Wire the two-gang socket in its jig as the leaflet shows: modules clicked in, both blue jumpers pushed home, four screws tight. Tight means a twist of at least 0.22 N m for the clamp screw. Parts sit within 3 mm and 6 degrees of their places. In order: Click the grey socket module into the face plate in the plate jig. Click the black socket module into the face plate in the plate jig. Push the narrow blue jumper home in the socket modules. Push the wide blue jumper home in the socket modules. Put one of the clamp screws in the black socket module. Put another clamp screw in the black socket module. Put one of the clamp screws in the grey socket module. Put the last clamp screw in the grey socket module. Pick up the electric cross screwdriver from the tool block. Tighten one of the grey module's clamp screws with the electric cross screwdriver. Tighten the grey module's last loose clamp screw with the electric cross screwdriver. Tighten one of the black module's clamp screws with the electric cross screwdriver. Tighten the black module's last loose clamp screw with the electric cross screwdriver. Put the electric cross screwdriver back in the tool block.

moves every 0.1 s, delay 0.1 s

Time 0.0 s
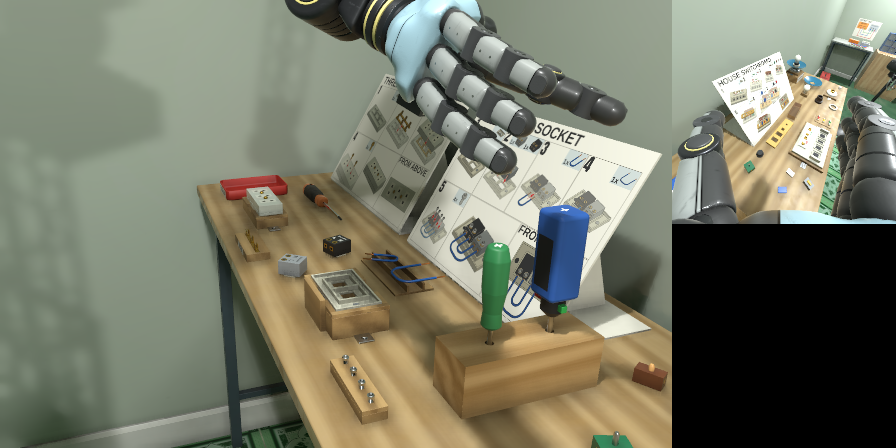C520 R545524378567533434433489427152t500408676i530590678m500590678r470590678e504391459

hold
Ri500503499r500503499
Ri500513494r500513494
Ri500520490r500520490
Ri500528482r500528482
Ri500522485r500522485
Ri500515489r500515489
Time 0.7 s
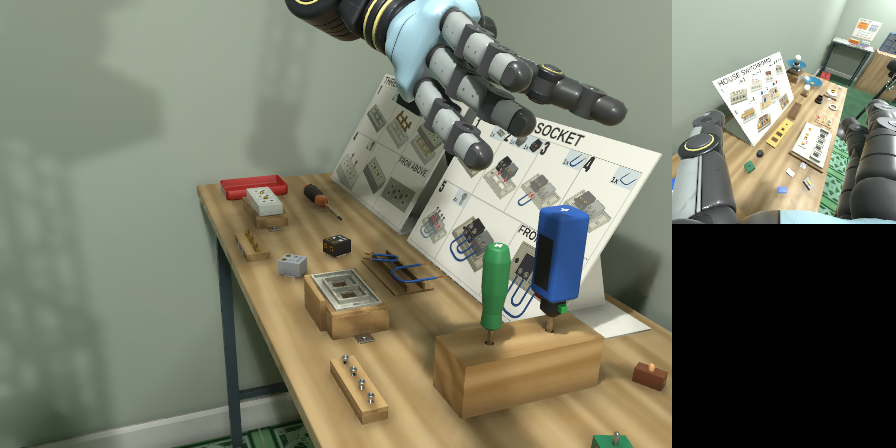C520 R545524378567533434433489427152t500407676i530614666m500590678r470614666e504391459

Ri500507494r500507494
hold
hold
R496503506t500504500m500497500
R490509516t500507500m500493500
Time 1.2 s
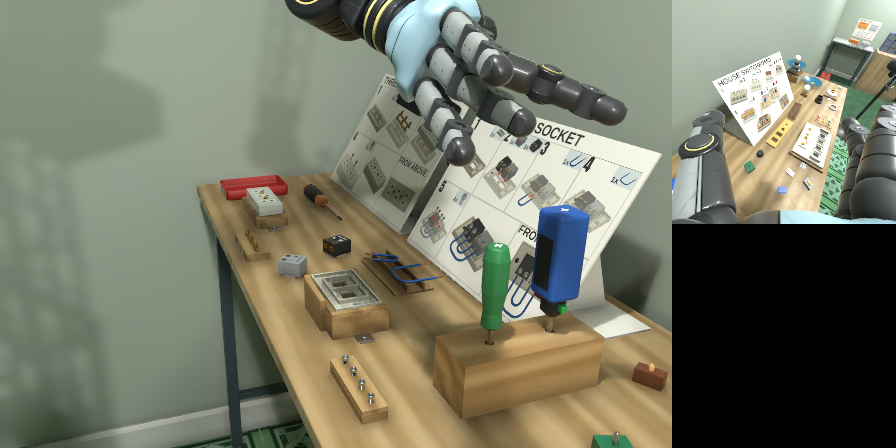C520 R544524379567533434433489427152t500408676i530621660m500589678r470621660e503391460

R484516528501499501500t500510500m500490500
R479521536t500511499m500490499e489514520
R475523541502498501500t500510499m500490499
R474524542504497502500t500508500m500490500
R474524543504496503500t500506500m500489500
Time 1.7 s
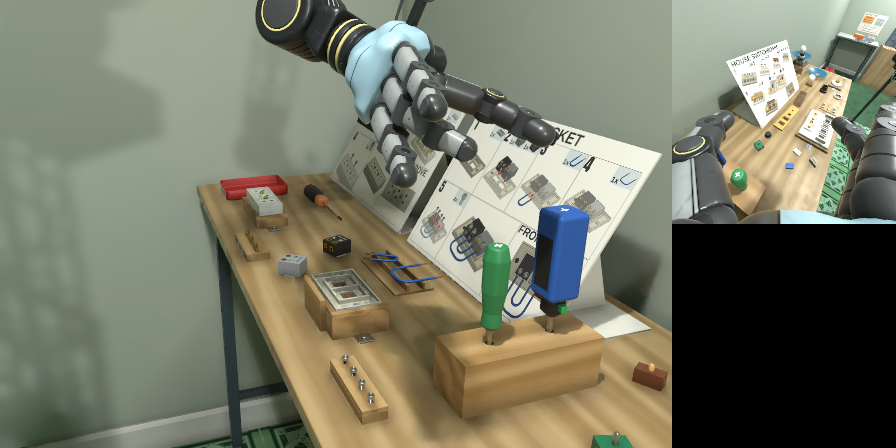C520 R533535397569536437435491424127t500423676i530621661m500573678r470621661e497398470

R474525543504496504500t500506500m500489500e485511518
R474525544504496504500t500507500m500488500e485512517
R474525543505496503500t500507500m500489500e485512517
R474524543505495503500t500508499m500489500e484512517
R474524544504495504500t500508500m500489500e484512516
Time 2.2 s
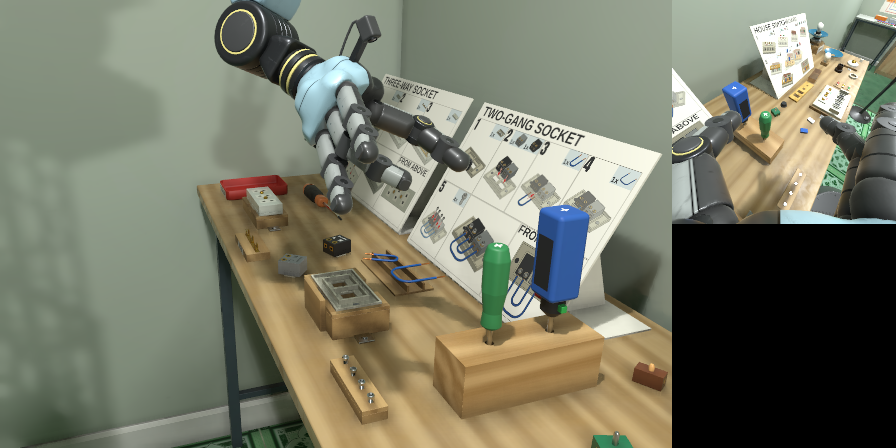C520 R521546417570544444441493420104t500431676i530621661m500558678r470621661e490403478

R474525543504496504500t500509500m500488500e484512516
R474525543504496504500t500509500m500488500e484513515
R474524543504495504500t500510500m500495500e484512514
R474524543504495504500t500509500m500495500e483514514
R474524543504495504500t500509500m500496500e484514513
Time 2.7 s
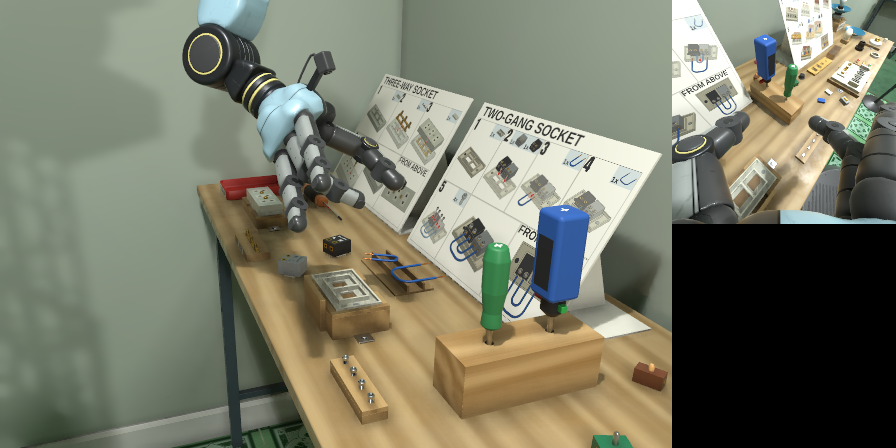C520 R506561442572552454449495414076t500444676i530621661m500544678r470621661e479412488

R474525544505495504500t500509500
R474525543504496505500t500510500
R475524543504496505500t500503499m500494499e484515511
R475524543504495504500t500511498i500501499m500481496r500501499e486515510
R475524543504495504500t500502500i500504496m500501500r500504496e485517510
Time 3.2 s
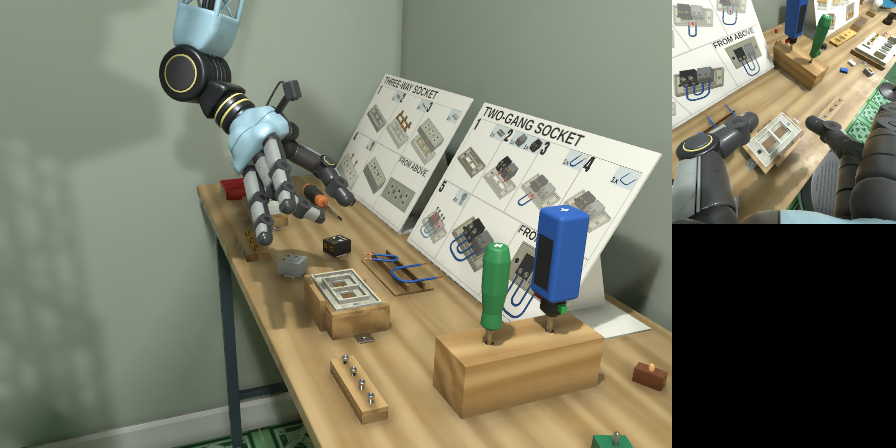C520 R492574465571560463456497410057t500455675i530620661m500534677r470620661e470420494

R474524543504495505500t500503500i500504496m500501500r500504496e486515509
R474525543504495505500t500500501m500511502e485516509
R474525543504495504500e484518509
R475525542503495504500m500504501e485518508
R477525540503496503500e486521507
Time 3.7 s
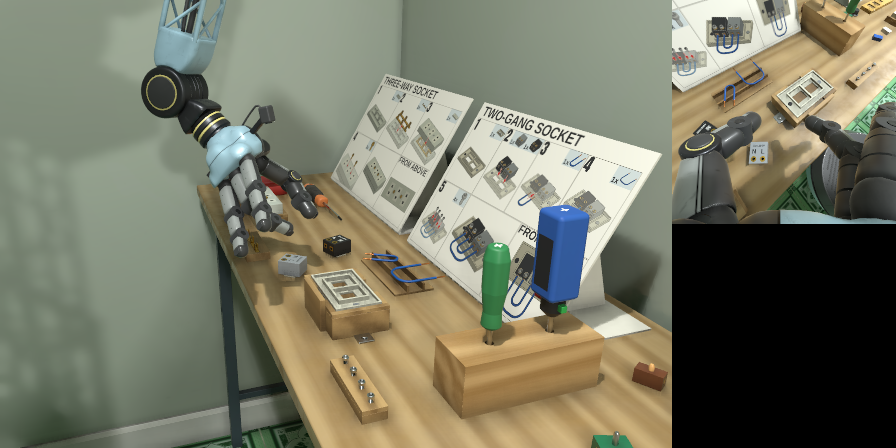C520 R480585485569566471462499407059t500457676i530620661m500539678r470620661e464427498

R483526534502497502500
R490526523502498502500
R499524511
R503517502
R503508499
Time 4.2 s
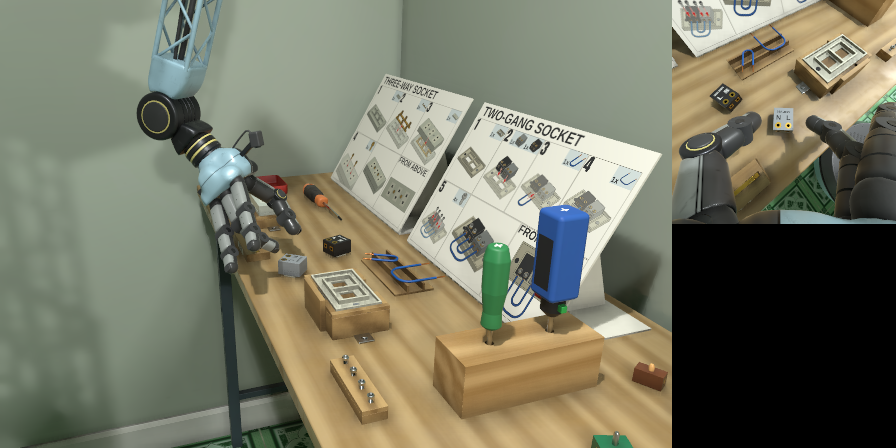C520 R474599498568569475465500406059t500458676i530620662m500540678r470620661e458441501

hold
hold
hold
R500501500
R503505499t500504500m500496500
R505510498t500505500m500495500
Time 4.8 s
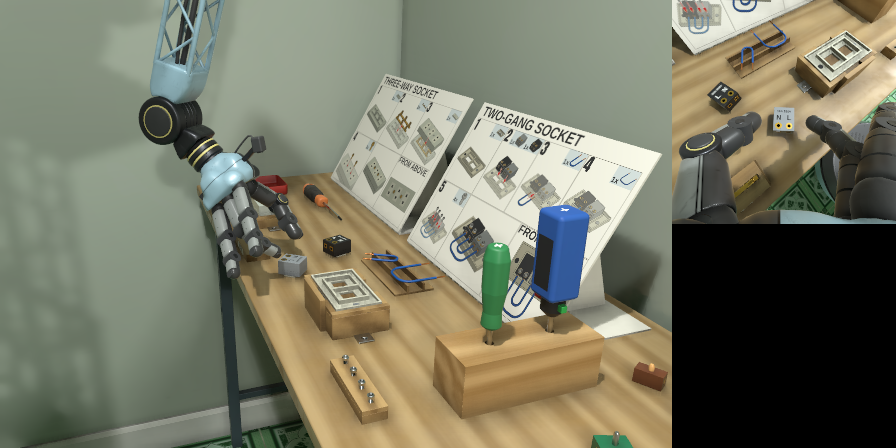C520 R475600498568569475466500406059t500458676i530620662m500540678r470620661e458442501

R507514497t500505500m500495500
R507516497t500505500m500495500e505515497
R506513497500499500500t500505500m500495500
R504508498t500505500m500495500
Rt500506500m500495500
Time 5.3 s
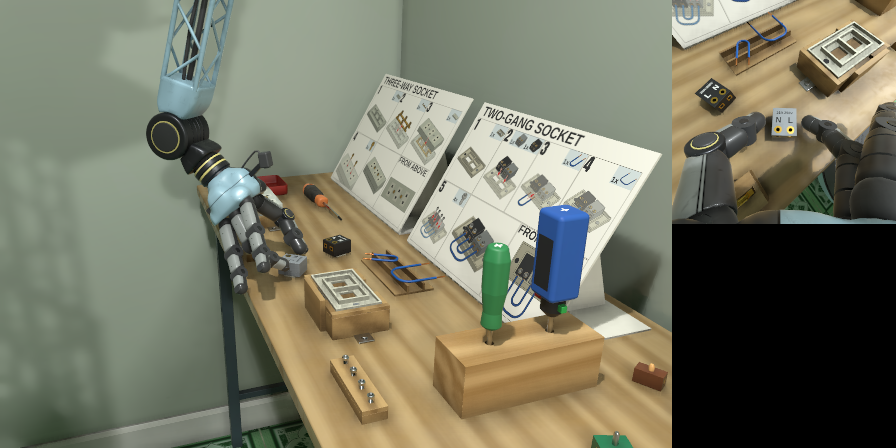C520 R478606497568569475466500406046t500464676i530620662m500533678r470620661e459447500

Rt500506500m500495500
Rt500505500m500495500
Rt500505500m500495500
Rt500505500m500495500
Rt500501500m500499500
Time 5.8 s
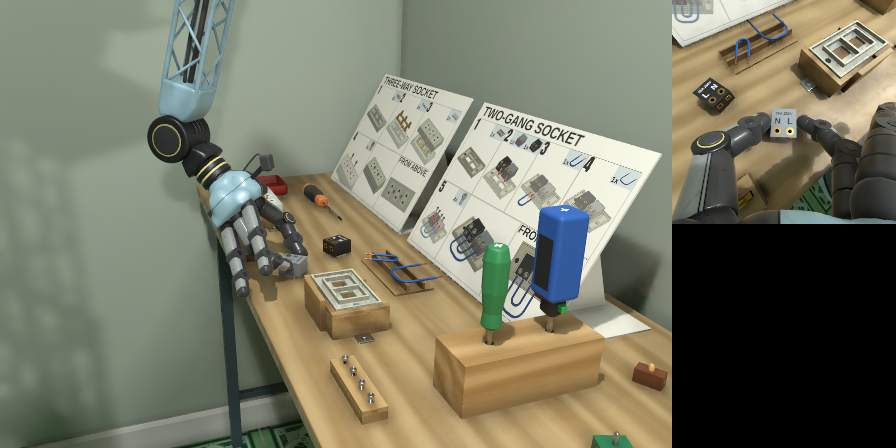C520 R478607496568569476467500406031t500472676i530620662m500526679r470620661e459448500

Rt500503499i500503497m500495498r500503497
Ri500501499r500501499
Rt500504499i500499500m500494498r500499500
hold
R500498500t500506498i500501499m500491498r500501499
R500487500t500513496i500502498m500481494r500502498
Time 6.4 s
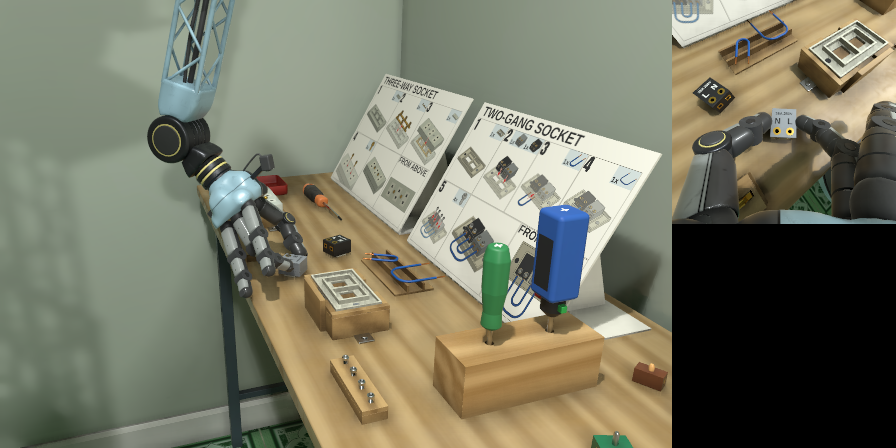C520 R478607496568569476467500406030t500472676i530615666m500525678r470615665e459448500

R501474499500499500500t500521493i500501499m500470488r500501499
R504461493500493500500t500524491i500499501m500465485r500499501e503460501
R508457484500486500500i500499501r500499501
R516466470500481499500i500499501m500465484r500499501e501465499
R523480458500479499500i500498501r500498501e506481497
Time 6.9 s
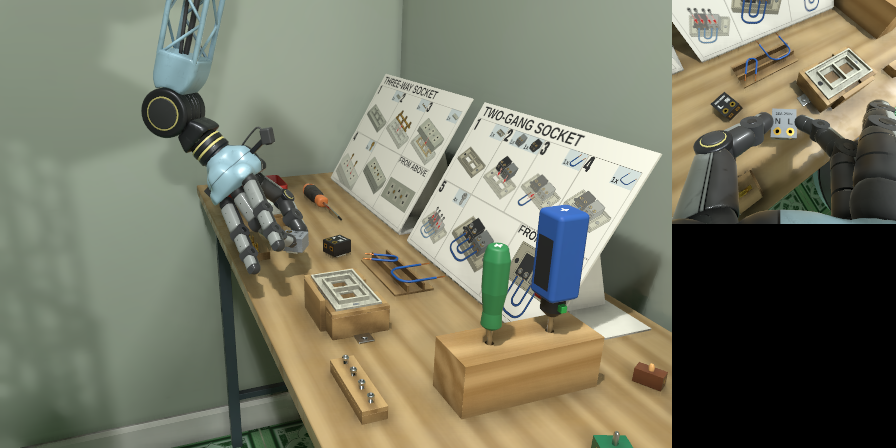C520 R480591493570570486480500402027t500474676i530611668m500524678r470611668e460429500

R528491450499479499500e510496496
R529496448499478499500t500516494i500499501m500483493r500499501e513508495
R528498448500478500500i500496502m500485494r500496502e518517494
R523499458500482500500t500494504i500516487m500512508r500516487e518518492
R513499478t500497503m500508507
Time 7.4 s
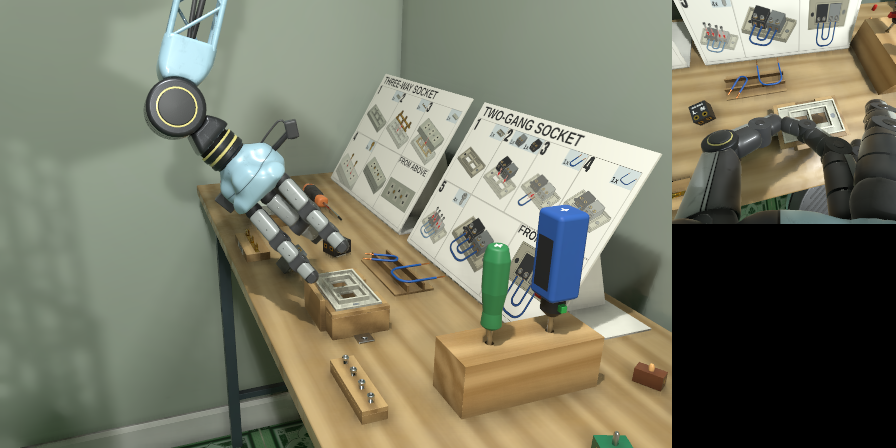C520 R493587470571569510515500401000t500486672i530608670m500504671r470608670e465431498

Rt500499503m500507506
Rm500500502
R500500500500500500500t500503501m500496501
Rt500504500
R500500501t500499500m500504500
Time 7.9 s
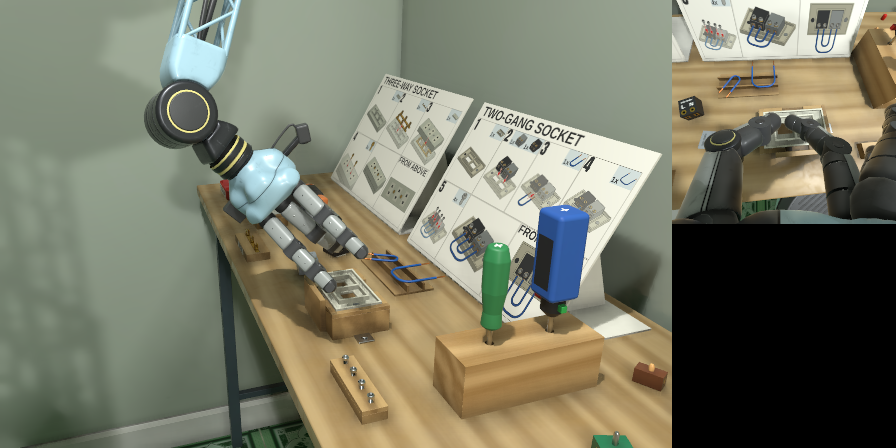C520 R496587465570569516523500403001t500485676i530624657m500510678r470624657e468433496

R495501509t500494500m500509500
R490503518500501501500t500490500m500512500
R485504526500502501500t500489500m500512500
R483505532499503502500t500488500m500512500e487490506
R480506537499504503500t500488500m500512500e488490505
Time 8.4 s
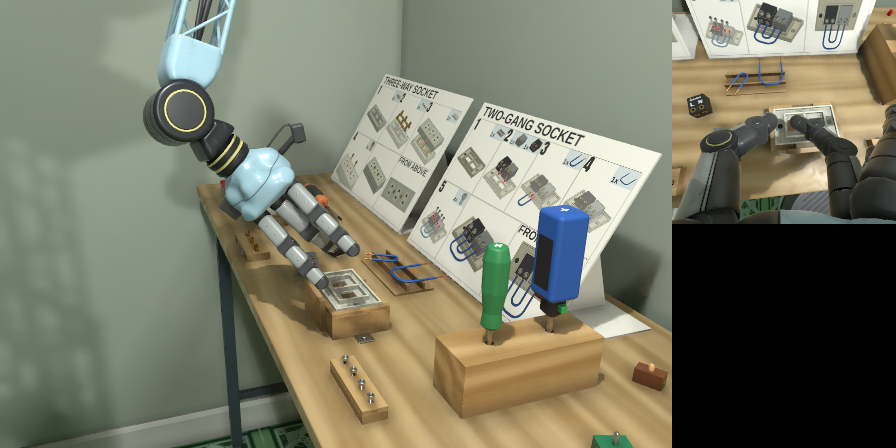C520 R492588473570570515521500402021t500477676i530624657m500521678r470624657e463431499

R480506540500504503500t500487500m500512500
R480507540500504503500t500487500m500512500
R481507537500504503500t500490500m500510500
R485511532500504503500e492502503
R492515525499503502500e495510502
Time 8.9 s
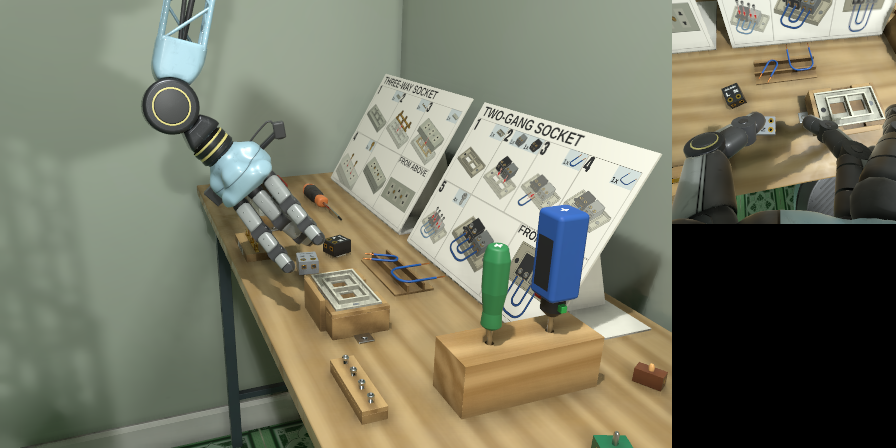C520 R483591490568573510514500401053t500461676i530624657m500537678r470624657e457429501

R499517515e500513502
R502515507500500501500t500499500
R503510501
hold
hold
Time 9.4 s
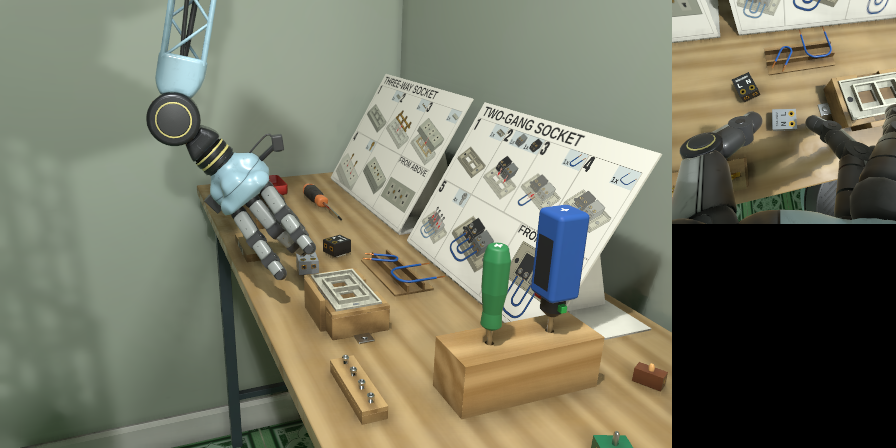C520 R481599498566574507511499401058t500458676i530624657m500540678r470624657e456434502

hold
hold
R503509500t500502500m500498500
R505518500t500505500m500495500
R506520499
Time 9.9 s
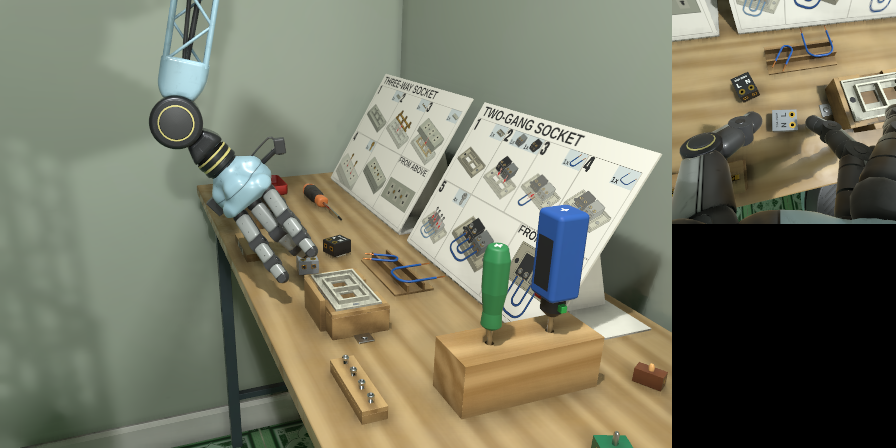C520 R482601498566574507512500401057t500459676i530624657m500539678r470624657e456435502

R505515500t500505500m500495500
R503509500t500505500m500495500
Rt500505500m500495500
R501501500t500506500m500495500
Rt500506500m500495500
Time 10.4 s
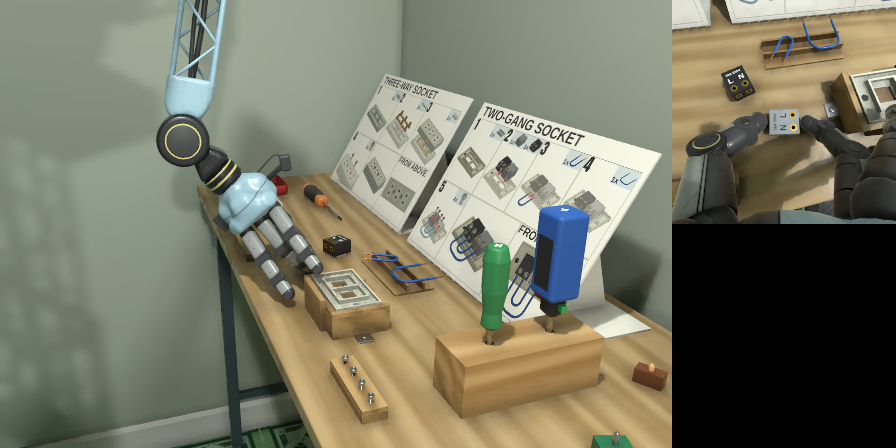C520 R484607498566574507512500401043t500466676i530624657m500532678r470624657e456441501

Rt500505500m500495500
Rt500501500m500499500
Rt500503499i500498502m500495498r500498502
Ri500495504r500495504
Rt500504499i500494505m500494499r500494505
Ri500493506m500494499r500493506
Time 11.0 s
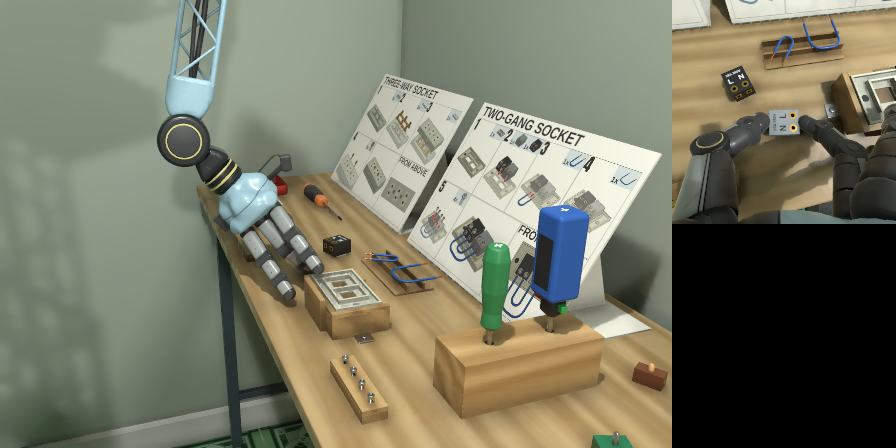C520 R484607498566575508512500401037t500469676i530621659m500529678r470621659e456442501

R500498500t500506498i500495504m500491498r500495504
R500488499500501500500t500513496i500493505m500481494r500493505e504489499
R501477497500504500500t500521493i500492506m500469488r500492506
R505472490500514500500t500524491i500492505m500465485r500492505
R509474482500525500500i500492505m500465485r500492505e519475492
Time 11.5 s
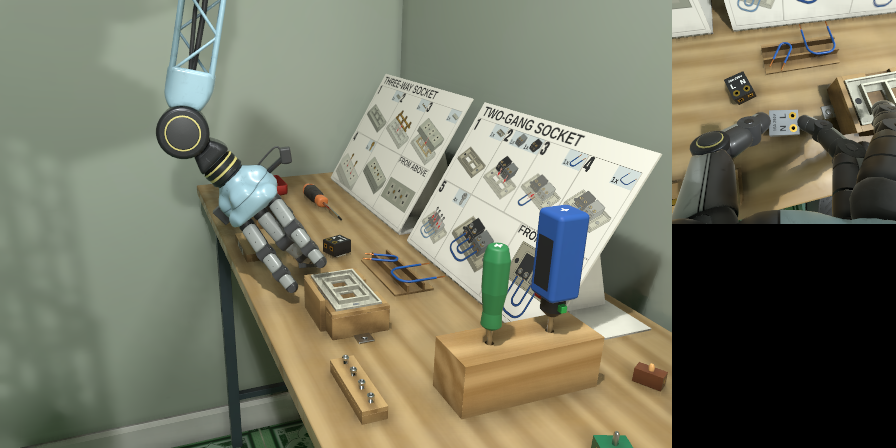C520 R484602497566574506509500400034t500470676i530613666m500528678r470613666e457437501

R513482475500532500500i500492505r500492505e530484487
R516489471500535500500i500492505r500492505
R517494469499536500500i500492504r500492504
R516496469499537501500
R517496468499537501500i500496502r500496502e545500473
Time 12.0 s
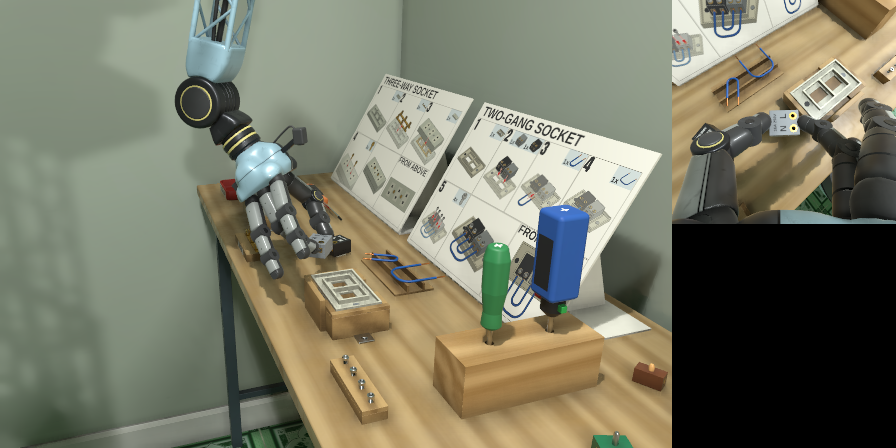C520 R491593482559574468452500412033t500471675i530599674m500528678r470599674e475429493

R518496468500536501500i500496502r500496502e549502468
R518496468500535500500e549504465
R518495469499534500500
R516498469499530501500
R515500472500524501500
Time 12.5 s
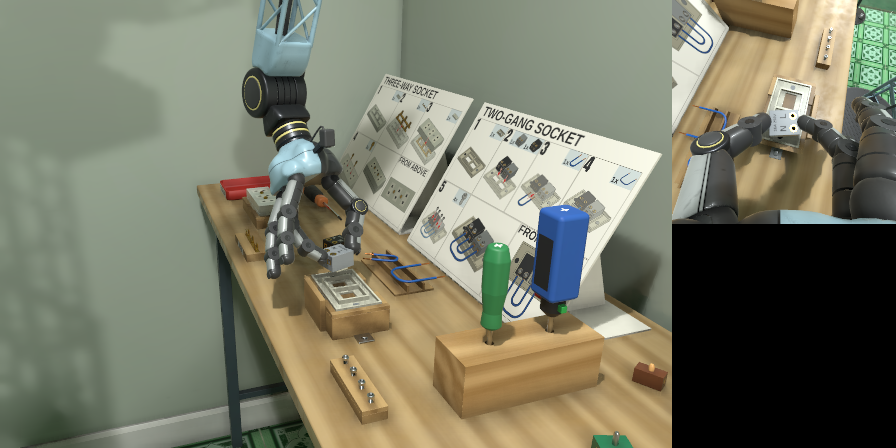C520 R499591467533574442413500452033t500471675i530595676m500528678r470595676e494429480

R512505478500515500500
R507508485
R502507493
hold
hold
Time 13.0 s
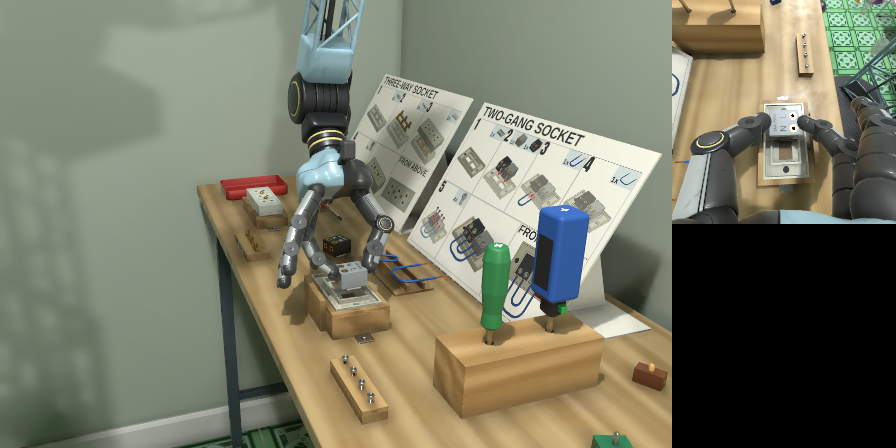C520 R503594458518574436404500473033t500471675i530595676m500528678r470595676e504432471

hold
hold
R500502499499501501500
R499504498
R499505499
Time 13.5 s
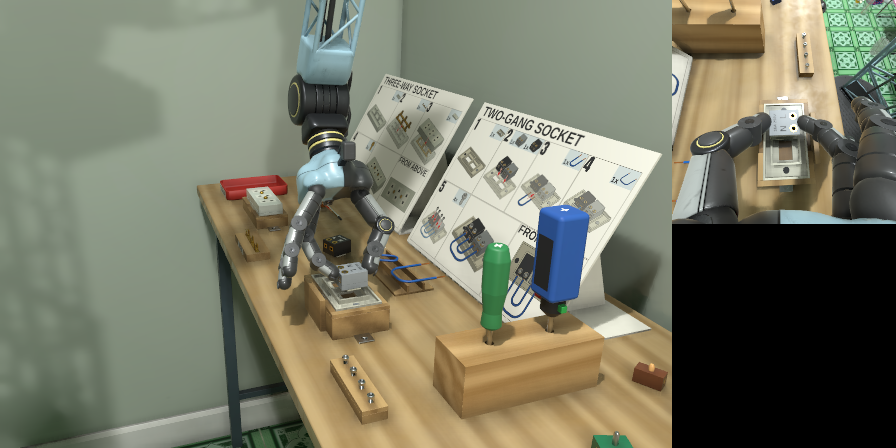C520 R503594457517574435403499474033t500471675i530595676m500528678r470595676e505433470

R500504500
R500504500
R500505500
R500506500
R500506500
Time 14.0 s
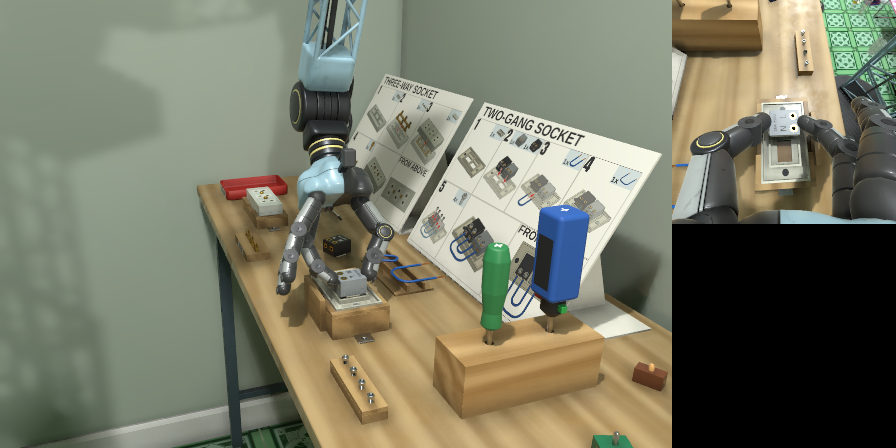C520 R503596457517574435403499474033t500471675i530595676m500528678r470595676e504435471

R500507499
R500507499
R500507500
R500508500
R500507499
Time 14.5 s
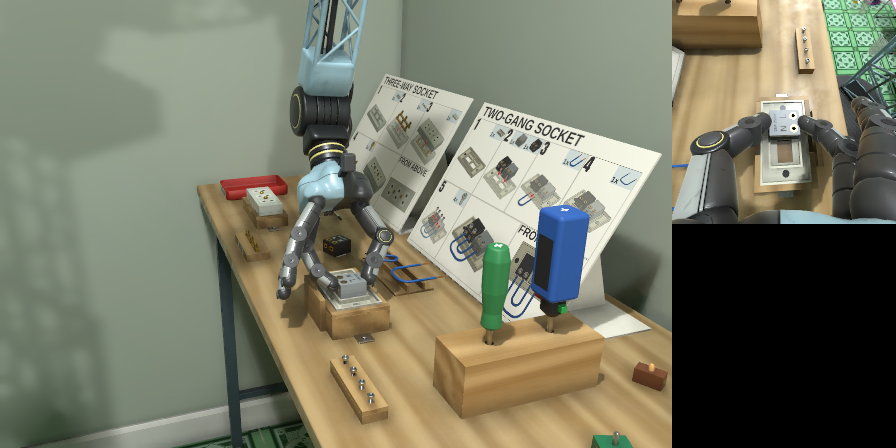C520 R503598457517574435403499474033t500471675i530595676m500528678r470595676e504437471

R500506499
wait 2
R500503500t500517494m500473490
R500501500500501500500t500506499m500490498
R500500500t500499500m500499500
Rm500501500
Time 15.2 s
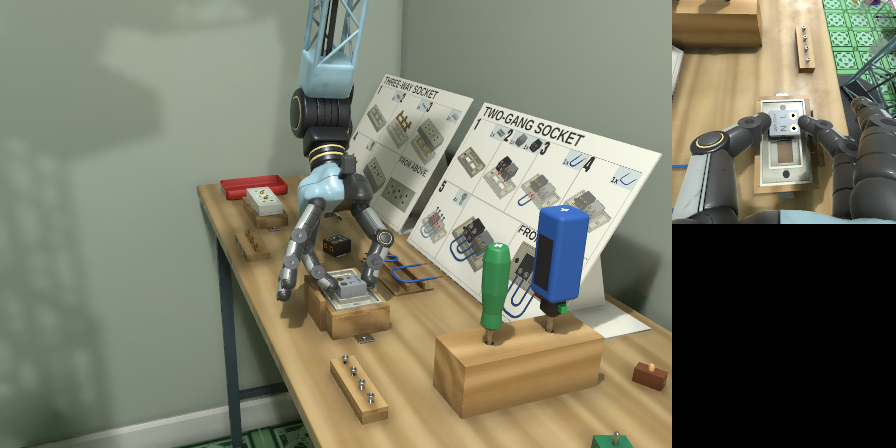C520 R503598457516574434403499475035t500471675i530595676m500529678r470595676e504437471

R500499499t500499500
hold
Rt500498500m500502500
R500497500t500493500i500510495m500506500r500510495
R501487503500505500500t500487500i500517491m500511500r500517491e508491492
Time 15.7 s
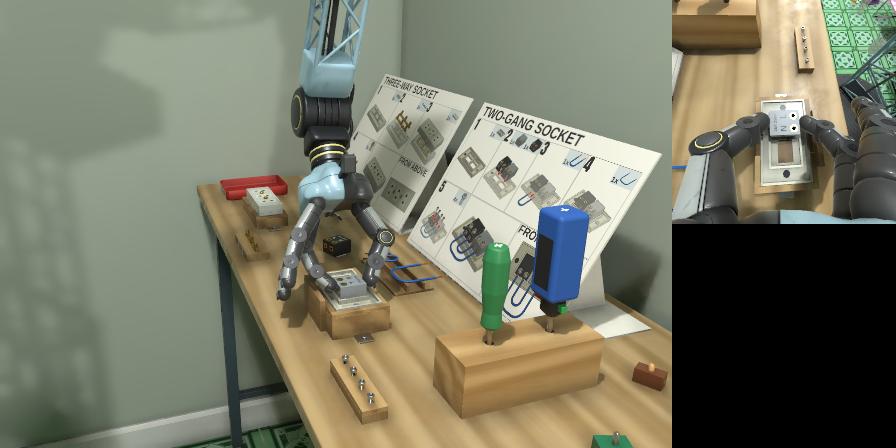C520 R503598457516574434403499475040t500468676i530595676m500531678r470595676e504436471

R501478507500512500500t500487500i500520488m500511500r500520488
R503480514500522500500t500491500i500516489r500516489
R503487521500530500500i500513490r500513490
R504494526500536501500i500510492r500510492
R504498527500537501500
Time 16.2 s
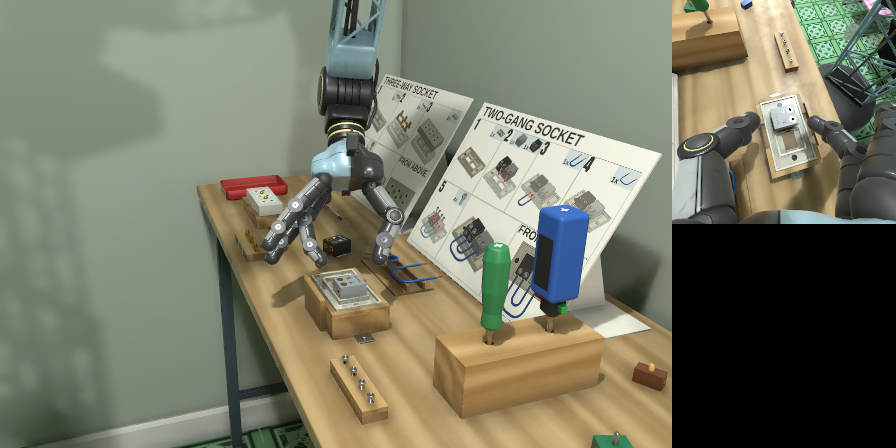C520 R503590464494574433400500508064t500455676i530619661m500543678r470619661e512435461

R503501525500538501500e520523472
R502502525500538500500e520522469
R503502525500538500500i500501499r500501499e518519470
R504501524500538500500e517516470
R502502524501538501500
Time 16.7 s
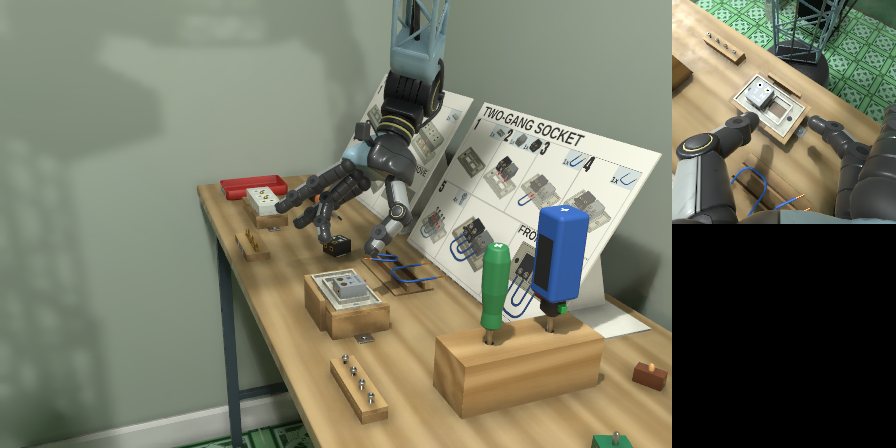C520 R504590476458574447422501563065t500455676i530624658m500543678r470624658e520443450

R502502524501538500500
R502502524501538500500
R502502524501538500500
R501502523501538500500
R501501523501538500500
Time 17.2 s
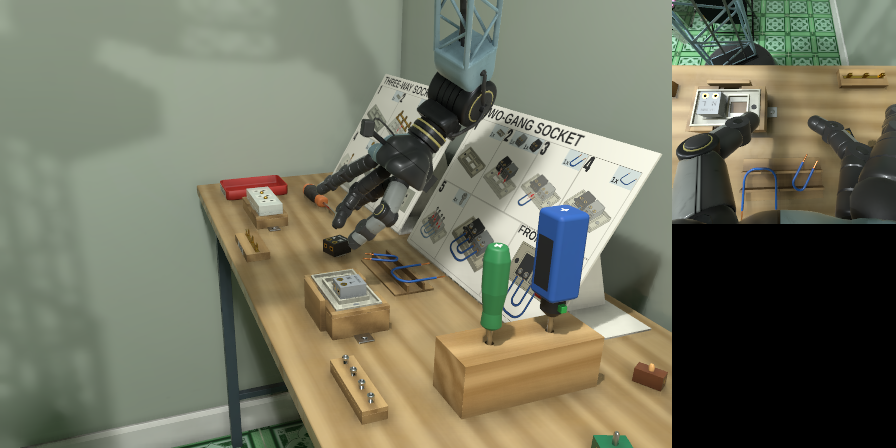C520 R504591491434574489484501599065t500455676i530625657m500543678r470625657e529446432

R500501523501538500500
R499501524501538500500
R499502524501538500500
R498504523501537500500
R497507522501535500500
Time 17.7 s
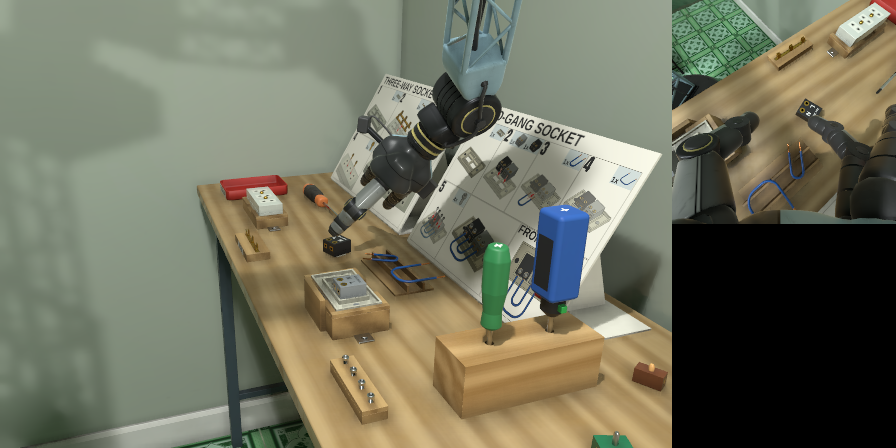C520 R503592503439575527542501591065t500455676i530625657m500543678r470625657e534445420

R496510521501530500500
R495515517501522499500
R495517513501513499500
R497512507501506500500
hold
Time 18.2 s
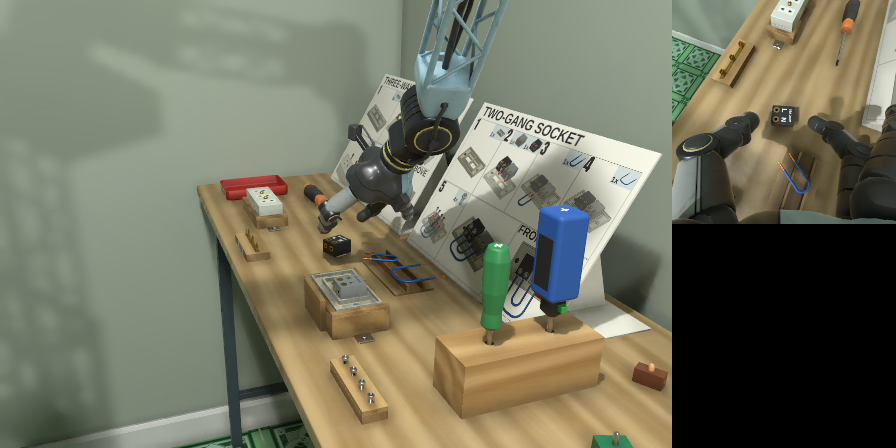C520 R502598513457575551577501564065t500455676i530625657m500543678r470625657e535452411

hold
hold
hold
R496507502t500502500m500498500
R492514504t500505500m500495500
